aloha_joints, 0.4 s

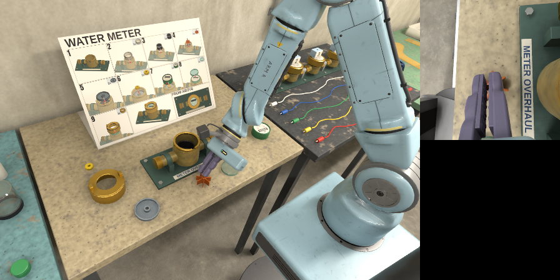R joints -10 34 12 138 81 43 -1, 355 254 49, -12 70 -71, 98 18 1, 4. Torso joints 531. Camera 27 544 579, 54 -48 -69, -58 -81 11
[-0.180, 0.595, 0.218, 2.415, 1.415, 0.754, -0.019, 0.06, 0.531]

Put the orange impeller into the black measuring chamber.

[-0.179, 0.488, 0.217, 2.401, 1.279, 0.777, 0.168, 0.00, 0.531]
